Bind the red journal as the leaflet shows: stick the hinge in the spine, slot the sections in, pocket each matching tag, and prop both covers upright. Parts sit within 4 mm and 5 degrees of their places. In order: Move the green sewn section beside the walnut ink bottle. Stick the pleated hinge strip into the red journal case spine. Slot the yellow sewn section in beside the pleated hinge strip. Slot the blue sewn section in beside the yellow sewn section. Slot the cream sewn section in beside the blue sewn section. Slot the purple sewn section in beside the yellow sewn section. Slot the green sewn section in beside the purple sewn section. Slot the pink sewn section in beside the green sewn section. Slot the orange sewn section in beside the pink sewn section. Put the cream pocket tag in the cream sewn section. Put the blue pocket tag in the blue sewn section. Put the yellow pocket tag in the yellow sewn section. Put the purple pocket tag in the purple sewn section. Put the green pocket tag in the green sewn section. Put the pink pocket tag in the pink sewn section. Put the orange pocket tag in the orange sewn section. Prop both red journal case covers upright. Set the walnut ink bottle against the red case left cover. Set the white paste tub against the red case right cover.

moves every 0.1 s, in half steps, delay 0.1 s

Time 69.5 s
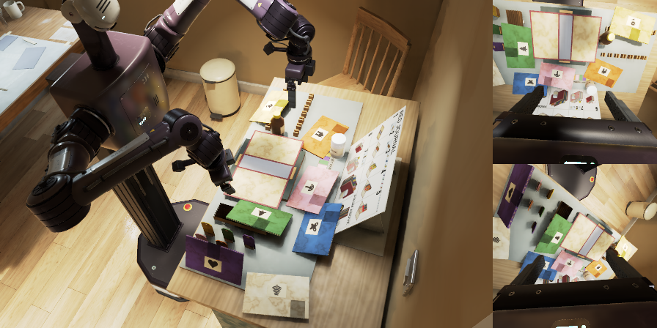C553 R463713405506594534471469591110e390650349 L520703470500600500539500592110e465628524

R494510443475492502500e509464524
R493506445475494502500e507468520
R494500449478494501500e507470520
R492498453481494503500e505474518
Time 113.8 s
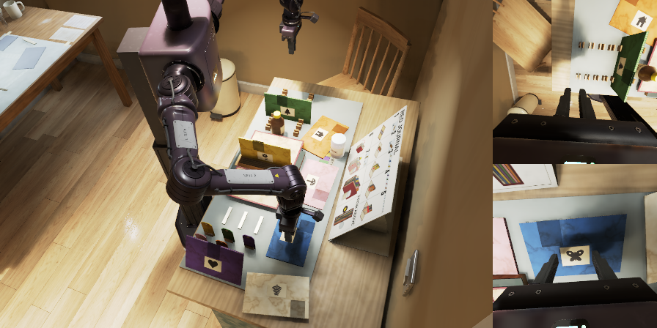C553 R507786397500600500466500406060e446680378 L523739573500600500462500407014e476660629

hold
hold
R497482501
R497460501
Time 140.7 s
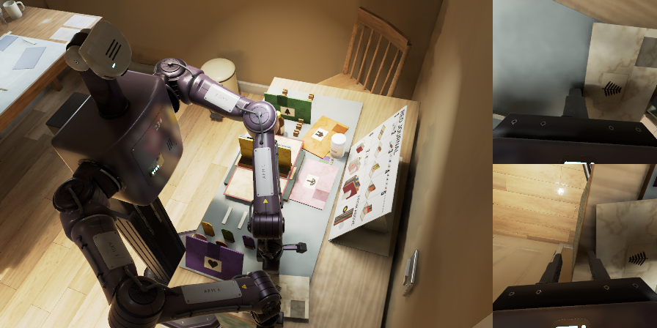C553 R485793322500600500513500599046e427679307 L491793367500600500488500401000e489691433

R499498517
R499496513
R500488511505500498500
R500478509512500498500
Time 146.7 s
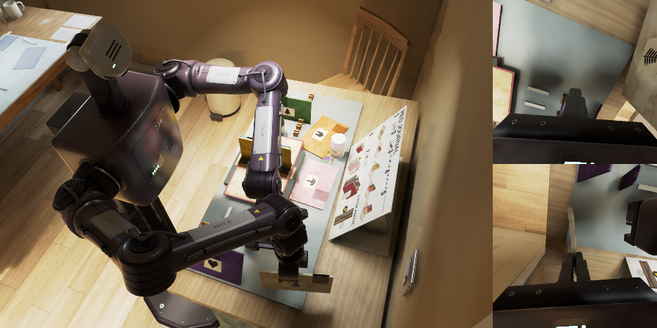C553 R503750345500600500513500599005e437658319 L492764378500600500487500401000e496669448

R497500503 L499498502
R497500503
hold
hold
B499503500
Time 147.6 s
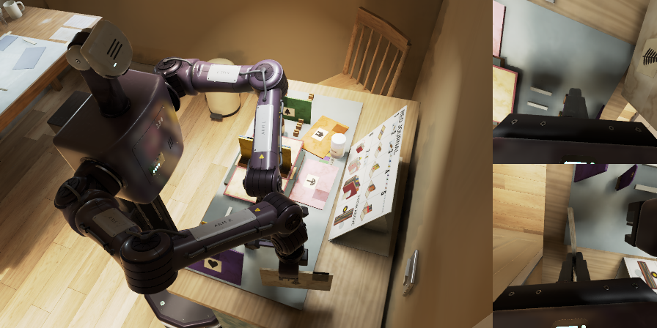C553 R503751349500600501513499599005e437658324 L493764381500600500487500401000e497669453

B483551501
B481556501
B481559500
B482559500
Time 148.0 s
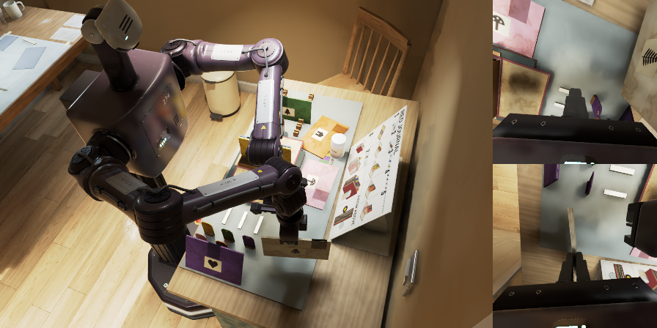C553 R505750374500600500512500599005e439658348 L495764407500600499487499401000e498669476

B482557500
B483552500
B485545500
B488537500
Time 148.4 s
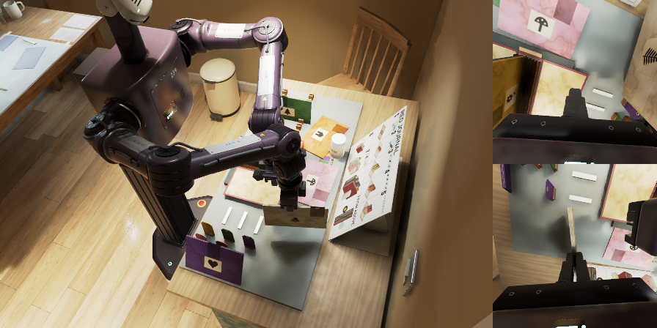C553 R507750400500600500513500599005e441658374 L497764433499600500487499401000e500669502

B492527500
B496515500
hold
hold
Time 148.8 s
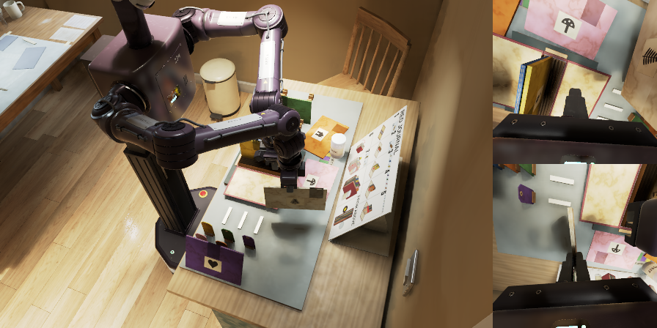C553 R508750414500600499513501599005e442658387 L498764447499600499487499401000e501669515

hold
hold
hold
hold
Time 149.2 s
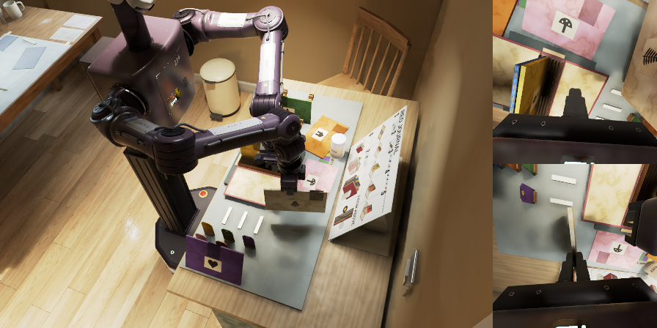C553 R508751412500600500513500599005e442658387 L497764445500600500487500401000e501669515

hold
hold
hold
hold
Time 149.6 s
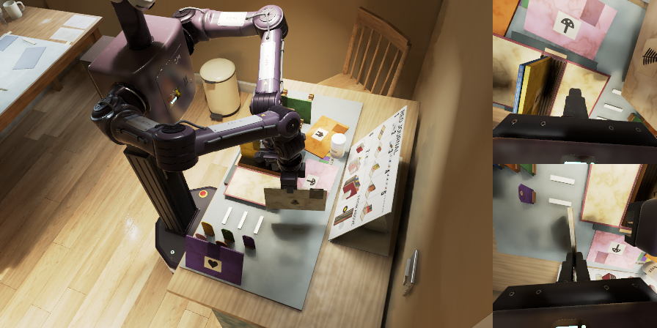C553 R508750413500600500513500599005e442658387 L498764446500600500487500401000e501669515

R497480503 L501482513e499482506
R498458504e498472510 L508464527e499460522
R498426504e494448519 L514446548e502454545
R496402505e488430528 L521436568e503446564
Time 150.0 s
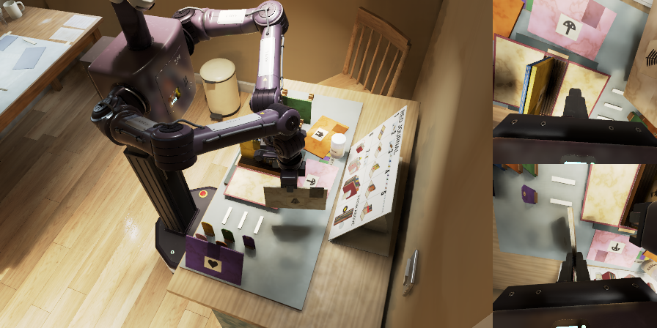C553 R508746413500600500513500599005e441655387 L499760448500600500487500401000e501664518

R495394511500492500500e486430533 L530452587e501450579
R495400517500484500500e487434540 L534476602e501470588
R494422528499470502500e491448540 L536492607
R494444539500454500500e498462536 L540496609
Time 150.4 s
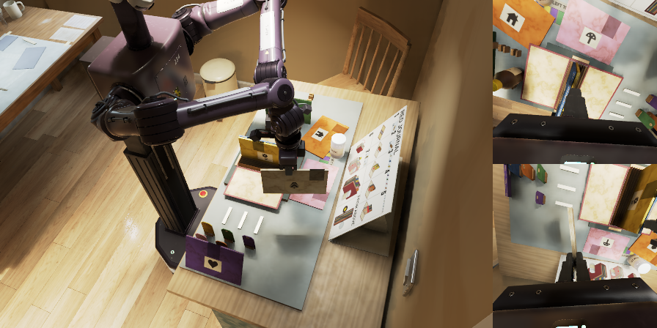C553 R507724415500600500507500600005e436640393 L505750466500600499487499401000e502654536

R491468551500436500500e501472533 L539500611
R487486560500424500500e505478533 L538500610
R486494568500416500500 L538498608
R485498570500414500500 L536498607
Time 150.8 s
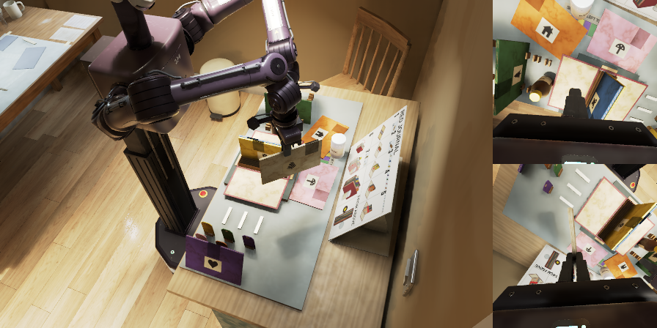C553 R506716425500600500461500592005e435632400 L514750490500600499487499401000e499654559

R485498570500414500500 L536498607
R486500568501414498500 L536500603503500499500
R485498565501414498500 L528500582
R485498565500414500500 L517498555
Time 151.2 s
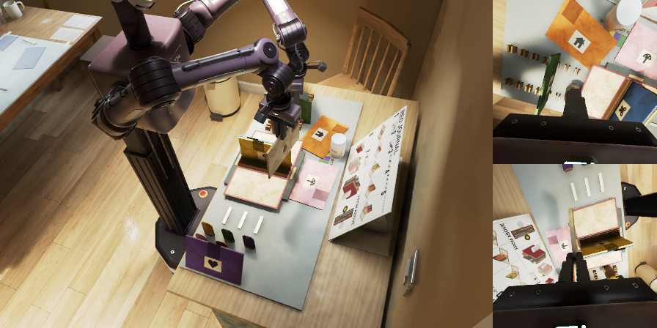C553 R504716441500600500412500547005e436628407 L523750514499600499487499401000e492658578

R485500565500414500500 L509496525
R485500565500414500500
R485498565502412501500e502484551 L496498498
R484498567502414501500
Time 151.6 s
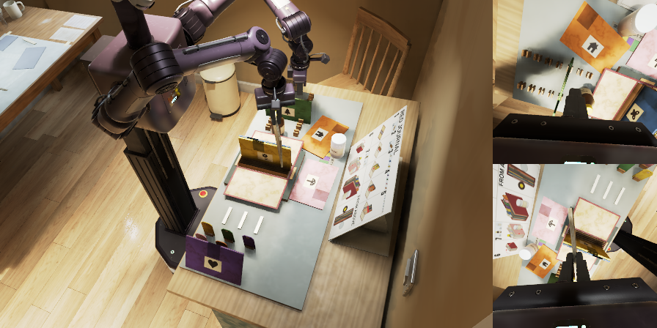C553 R501716456500600499402500482005e437625416 L526750522500600500487500401000e489659582

R484500567501416498500
R487504566501416498500
R487520555500428500500
R490538544500442500500
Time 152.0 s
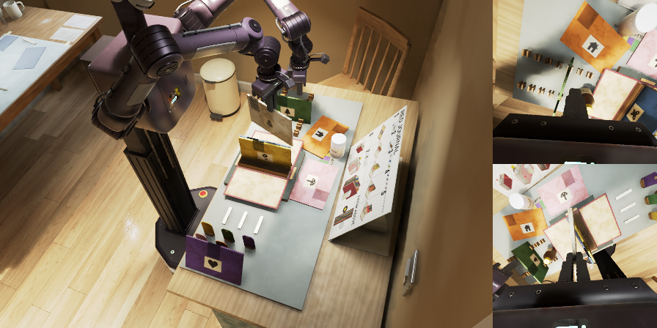C553 R498717472500600500434500425005e437622426 L526750522500600500487500401000e489659582

R493564527500460500500e527522529
R494586513500478500500e537534520
R494602504503490499500e546546509
R493602495e551560494
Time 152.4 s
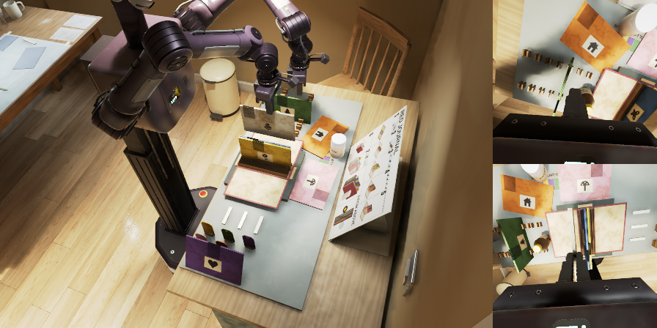C553 R497731479500600499461499408005e442626433 L526750522500600500487500401000e489659582

R490580483e543556477
R487552470e530544467
R485528469e515526471
R484514476e505512483
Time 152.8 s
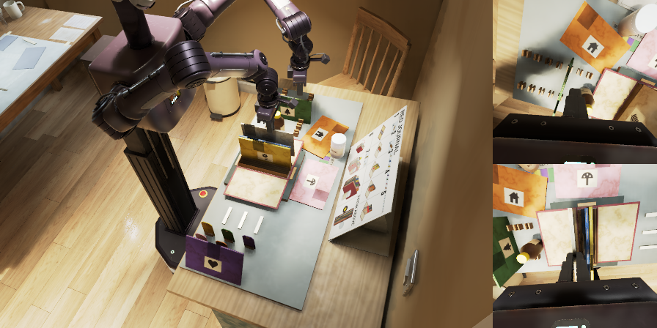C553 R496749476500600500462500407005e450637428 L526750522500600500487500401000e489659582

R490504487
hold
hold
hold
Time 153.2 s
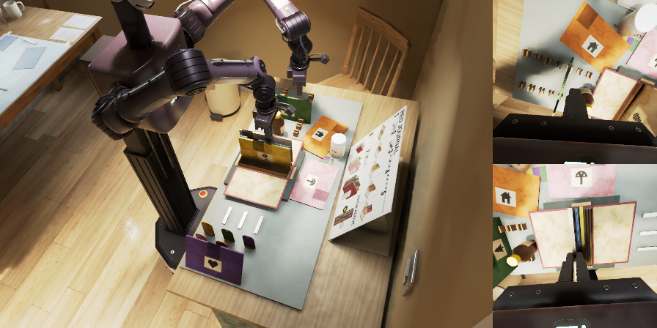C553 R494751473500600500462500407005e451638425 L525750522500600500487500401000e489659582

hold
hold
R495498496 L495498496
R495498496 L495496496
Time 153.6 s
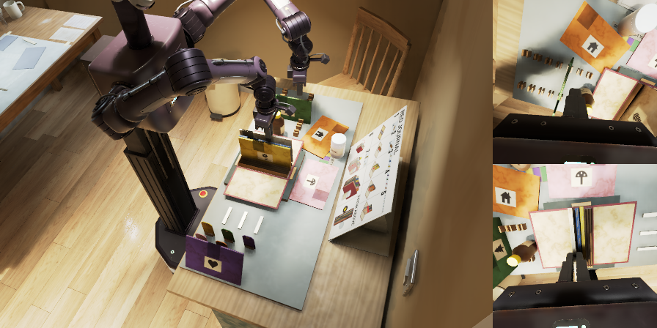C553 R494751473500600500462500407005e451638425 L526750522500600500487500401000e489659582

hold
L496498498
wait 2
R497504497
R497510497497500501500
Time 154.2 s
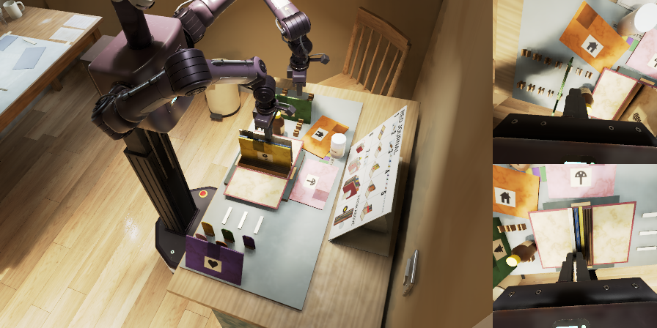C553 R494751472500600500462500407005e451638425 L525750521500600500487500401000e490659582

R496516498
R498518499500500500500
R499516497
R497510497
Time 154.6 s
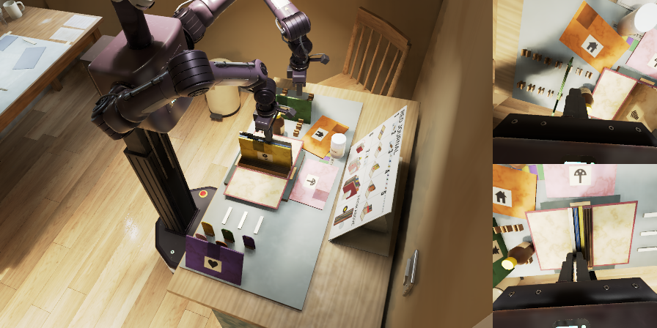C553 R494755472500600499462499407005e452640426 L525750522500600500487500401000e490659582

R496504498
hold
hold
hold
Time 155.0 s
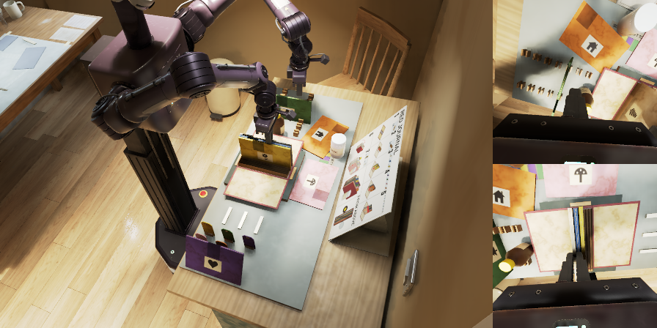C553 R494756472500600500462500407005e453641426 L525750521500600500487500401000e490659582

R496498498500500500510
R496498498500500500509
hold
hold
R498490499
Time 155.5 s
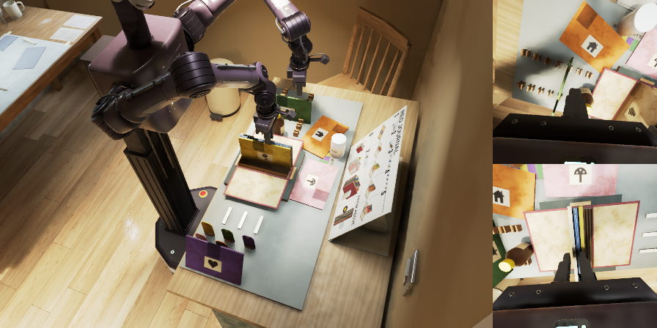C553 R494756472500600499462499407014e453641426 L525750521500600500487500401000e490659582

R498476499
R491472481500500500528
R478476451
R465486424
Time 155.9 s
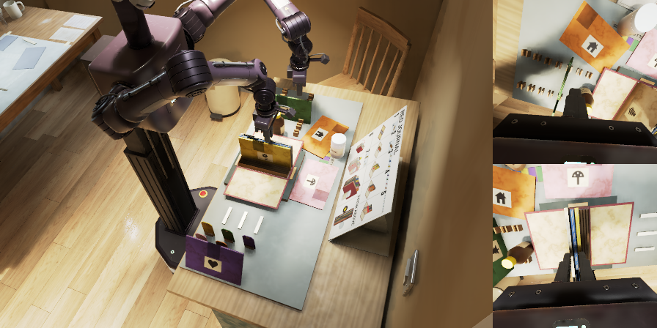C553 R493752469500600499462499407014e451638424 L525750522500600500487500401000e490659582

R458498401497500501500e466480442
R454506391e462486436
R453508392497500501500e463512408 L498498499
R453506392497500501500e461540387
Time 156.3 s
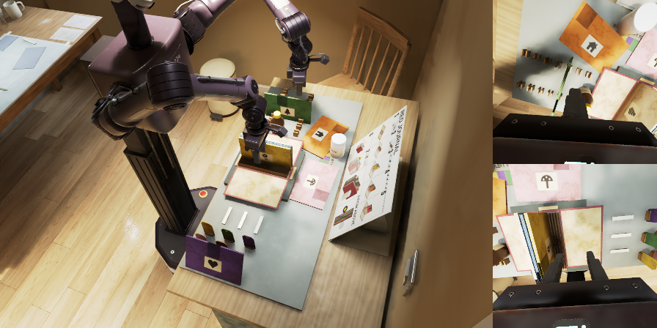C553 R484752447499600498462498407042e443634410 L525750521500600500487500401000e490659582

R452508390497498503500e452554384
R454508391e442562392
R452508390496500500500e431562403
R452506390496500500500e422556418
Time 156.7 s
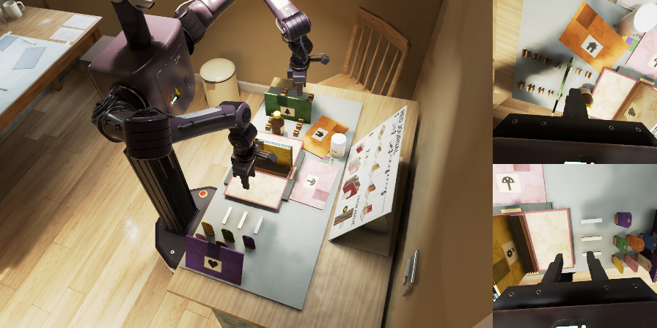C553 R476753426498600497463497407042e431644384 L526750521500600500487500401000e490659582

R454506391e420540439
R454508391497500503500
R453508392495500502500
R453506392
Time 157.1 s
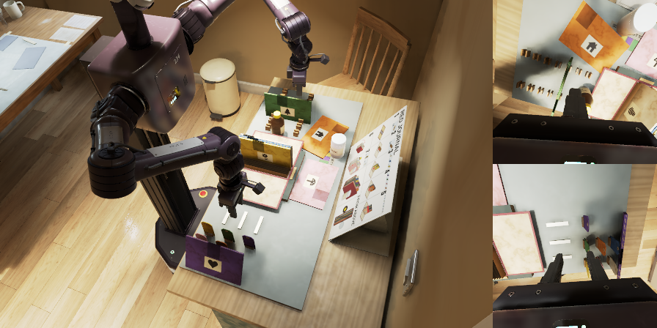C553 R465755399497600495463494407042e412653369 L525750521500600500487500401000e490659582

R455506391496500500500e418536473
R461506405e434538482
R467504429
R481500459497500501500
